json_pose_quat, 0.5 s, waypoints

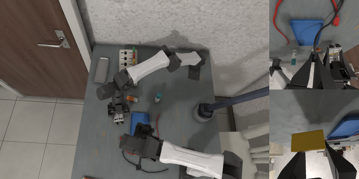R 446 128 55, -18 70 -69, -95 -31 -7, 51. L 334 209 109, 18 -60 -78, 98 4 19, 9. Camera 351 350 988, 4 -39 -92, -98 -19 4
{"right": {"position": [0.446, 0.128, 0.055], "rotation": [0.253, -0.753, 0.529, 0.298], "gripper": 0.051}, "left": {"position": [0.334, 0.209, 0.109], "rotation": [0.296, 0.674, 0.659, -0.156], "gripper": 0.009}}

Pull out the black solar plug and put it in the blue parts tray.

{"right": {"position": [0.466, 0.137, 0.019], "rotation": [0.273, -0.762, 0.508, 0.294], "gripper": 0.041}, "left": {"position": [0.330, 0.191, 0.092], "rotation": [0.260, 0.650, 0.668, -0.252], "gripper": 0.000}}
